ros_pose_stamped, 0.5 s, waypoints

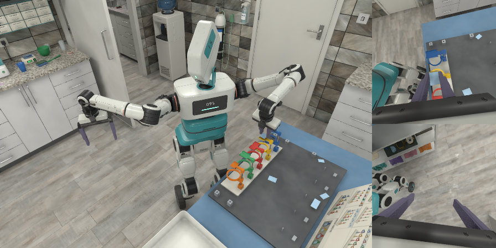R 170 -604 235, 0 0 -100, 0 -100 0, 128. L 347 242 187, -25 27 -93, 86 50 -9, 30. Base. Camera 1174 -387 1079, -75 18 -64, 27 96 -5
right_pose: {position: {x: 0.1705, y: -0.6038, z: 0.2346}, orientation: {x: -1.000, y: 0.000, z: 0.000, w: 0.000}}
right_gripper: {position: 0.1280}
left_pose: {position: {x: 0.3471, y: 0.2415, z: 0.1873}, orientation: {x: -0.499, y: -0.847, z: -0.053, w: 0.178}}
left_gripper: {position: 0.0298}
base: {forward: 0.0000, left: 0.0000, turn_left: 0.000}

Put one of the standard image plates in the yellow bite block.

right_pose: {position: {x: 0.1705, y: -0.6037, z: 0.2347}, orientation: {x: -1.000, y: 0.000, z: 0.000, w: 0.000}}
left_pose: {position: {x: 0.3462, y: 0.2429, z: 0.1809}, orientation: {x: -0.499, y: -0.845, z: -0.059, w: 0.184}}
left_gripper: {position: 0.0200}
